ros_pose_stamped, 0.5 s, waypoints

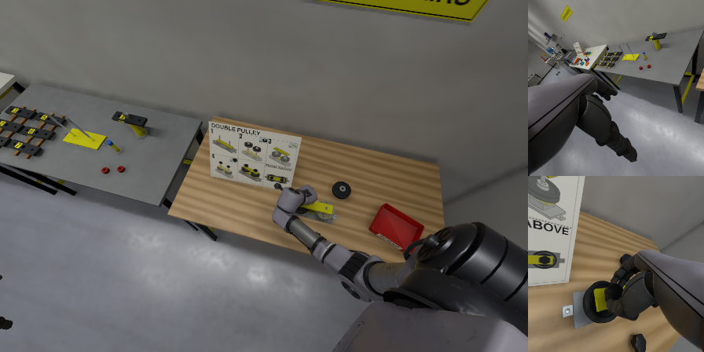R 334 -394 969, -1 0 -100, -12 -99 0, 29, tips 13 27 123, 22 69 125, 5 73 125, -12 41 58, -27 38 54. L 591 425 1312, 0 0 -100, -100 0 0, 96, tips 15 12 123, 26 -105 124, 5 -106 125, -16 -106 122, -40 -102 103. Base. Camera 205 -42 1882, 32 -30 -90, -69 -73 0
right_pose: {position: {x: 0.3344, y: -0.3939, z: 0.9687}, orientation: {x: -0.998, y: 0.062, z: 0.005, w: 0.001}}
right_gripper: {position: 0.0295}
right_thumb: {thumb_x: 0.0129, thumb_y: 0.0270, thumb_z: 0.1230}
right_index: {index_x: 0.0225, index_y: 0.0695, index_z: 0.1250}
right_middle: {middle_x: 0.0050, middle_y: 0.0734, middle_z: 0.1250}
right_ring: {ring_x: -0.0115, ring_y: 0.0406, ring_z: 0.0584}
right_little: {little_x: -0.0272, little_y: 0.0379, little_z: 0.0536}
left_pose: {position: {x: 0.5915, y: 0.4253, z: 1.3121}, orientation: {x: 0.707, y: -0.707, z: 0.000, w: 0.000}}
left_gripper: {position: 0.0960}
left_thumb: {thumb_x: 0.0150, thumb_y: 0.0120, thumb_z: 0.1231}
left_index: {index_x: 0.0259, index_y: -0.1054, index_z: 0.1244}
left_middle: {middle_x: 0.0050, middle_y: -0.1062, middle_z: 0.1253}
left_ring: {ring_x: -0.0161, ring_y: -0.1063, ring_z: 0.1217}
left_little: {little_x: -0.0397, little_y: -0.1020, little_z: 0.1032}
base: {forward: 0.0000, left: 0.0000, turn_left: 0.000}

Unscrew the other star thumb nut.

right_pose: {position: {x: 0.3363, y: -0.3950, z: 0.9695}, orientation: {x: -0.873, y: -0.487, z: 0.000, w: 0.002}}
right_gripper: {position: 0.0148}
right_thumb: {thumb_x: 0.0201, thumb_y: 0.0642, thumb_z: 0.1062}
right_index: {index_x: 0.0213, index_y: 0.0517, index_z: 0.1198}
right_middle: {middle_x: 0.0050, middle_y: 0.0528, middle_z: 0.1178}
right_ring: {ring_x: -0.0116, ring_y: 0.0421, ring_z: 0.0557}
right_little: {little_x: -0.0273, little_y: 0.0394, little_z: 0.0509}
left_pose: {position: {x: 0.5920, y: 0.4249, z: 1.3123}, orientation: {x: 0.707, y: -0.707, z: 0.000, w: 0.000}}
base: {forward: 0.0001, left: -0.0001, turn_left: 0.000}
